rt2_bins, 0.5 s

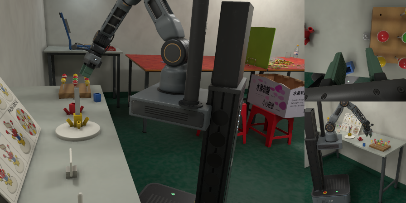R 518 39 135, 28 37 -88, 79 -62 -1, 40. Base. Camera -281 1031 394, 38 -88 -30, -91 -41 5

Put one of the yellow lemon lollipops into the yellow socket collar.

0 149 95 117 125 130 94 148 128 128 128
